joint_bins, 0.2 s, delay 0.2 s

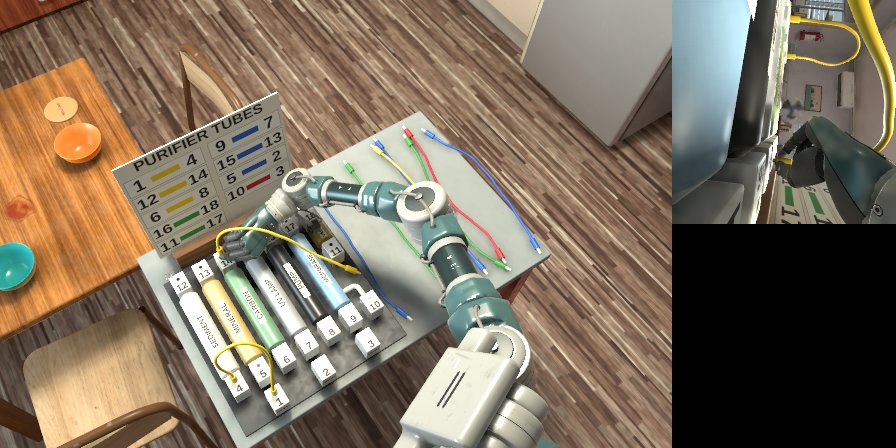R joints 68 49 -95 51 -3 62 9, 665 -241 869, 74 44 -51, -38 90 22, 0, tips 13 39 123, 16 59 127, 7 43 70, -10 40 62, -21 40 56. Torso joints 689. Base. Camera 132 190 2092, 25 -43 -87, -87 -49 -1

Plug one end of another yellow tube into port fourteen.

129 129 128 130 128 127 128 0 128 127 128 128 130 128 128 128 128 128 128 128 128 128 128 128 128 128 128
